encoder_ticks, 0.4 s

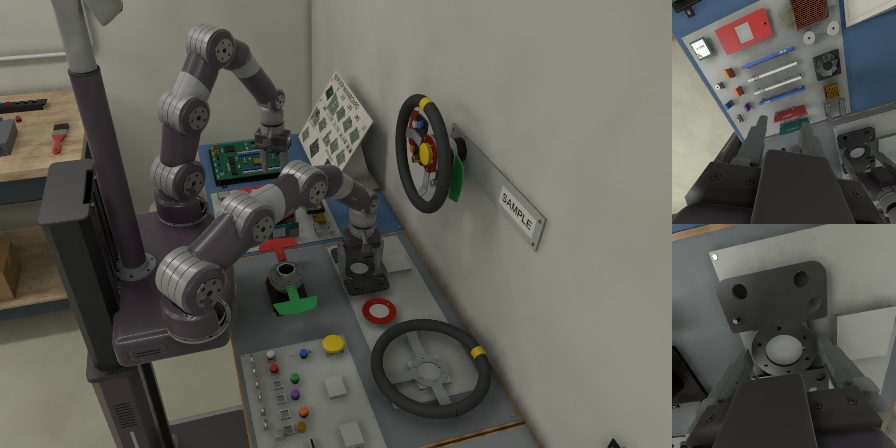R joints -32 66 10 56 1 47 -58, 509 99 893, 0 1 -100, 100 0 0, 94. L joints 37 17 10 117 0 36 23, 334 393 1062, 1 0 -100, 87 -50 1, 46. Torso joints 783. Base. Camera 93 -1014 1951, 23 76 -61, 96 -28 2
1679,2798,2167,2686,2055,2587,1388,94,2467,2238,2162,3377,2051,2456,2308,46,783,0,0,2048

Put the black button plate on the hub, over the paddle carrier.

1679,2804,2166,2682,2055,2586,1388,54,2467,2239,2162,3377,2051,2456,2308,46,783,0,0,2048
